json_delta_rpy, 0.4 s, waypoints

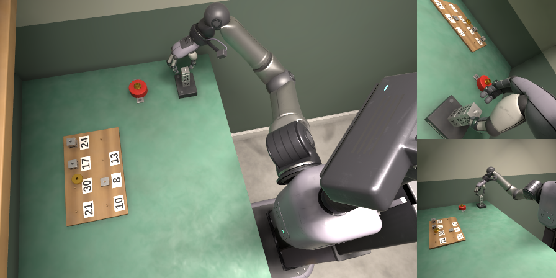R 271 -517 112, 1 1 -100, 100 1 1, 35, tips 13 16 104, 20 63 105, 5 63 106, -8 34 55. Base. Camera 367 80 902, -13 -39 -91, -97 23 5

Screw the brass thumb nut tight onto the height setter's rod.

{"arm": {"position": {"x": 126.1, "y": 89.4, "z": 10.7}, "grip": 0.47, "thumb": {"thumb_x": 0.0, "thumb_y": -1.3, "thumb_z": 0.0}, "index": {"index_x": 0.0, "index_y": 1.6, "index_z": 0.0}, "middle": {"middle_x": 0.0, "middle_y": 1.6, "middle_z": 0.0}, "ring": {"ring_x": 0.0, "ring_y": 0.0, "ring_z": 0.1}}, "base": {"forward": -0.2, "left": 0.0, "turn_left": 0.0}}
